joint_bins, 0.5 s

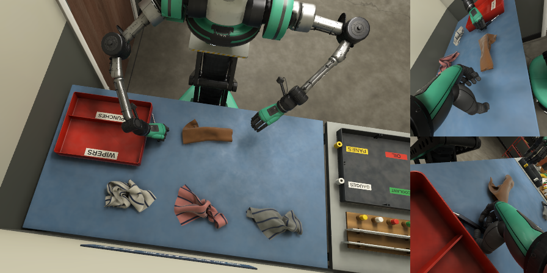R joints 57 48 -75 74 106 -73 -98, 446 -229 821, 2 -5 -100, -38 92 -5, 10, tips 18 29 106, 18 65 108, 6 43 74, -10 40 66, -22 39 60. L joints 19 91 -39 128 95 -37 -33, 347 242 937, 1 0 -100, -50 87 0, 60, tips 15 -9 125, 21 -84 126, 4 -84 126, -13 -85 122, -28 -87 109. Torso joints 329. Base. Camera 909 -25 2083, -36 2 -93, -13 99 7

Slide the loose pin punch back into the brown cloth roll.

127 127 128 126 128 129 127 26 128 128 128 128 128 128 128 128 128 128 128 128 128 128 128 128 128 128 128 128 128 128 159 128 128 128 128 128 128 128 128 128 128 128 128 128 128 128 128 128 128 128
